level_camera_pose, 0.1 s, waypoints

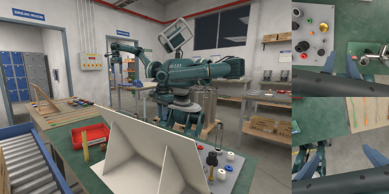R -251 32 1217, 0 100 0, -72 0 70, 110. L 81 249 686, -1 100 0, -59 -1 81, 26. Base. Camera 395, 0 20 98, 100 2 0
R437508554500600500428500570110 L520562421499600500441499581026 B500500500

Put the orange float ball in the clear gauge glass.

L526571412499600500437499577027
